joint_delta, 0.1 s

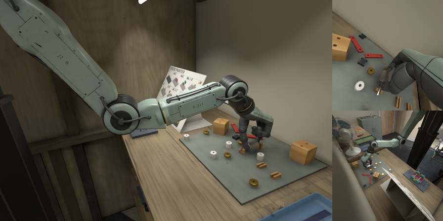R joints -5 25 78 8 -66 -13, 740 99 885, 1 0 -100, 96 29 1, 22, tips 20 27 148, 20 84 150, 8 52 83, -13 48 74. Torso joints 711. Base. Camera 383 -501 1277, 6 93 -37, 99 -9 -7

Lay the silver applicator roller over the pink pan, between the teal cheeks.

R499501499499497502485t503528492i505470491m500500496r500501497
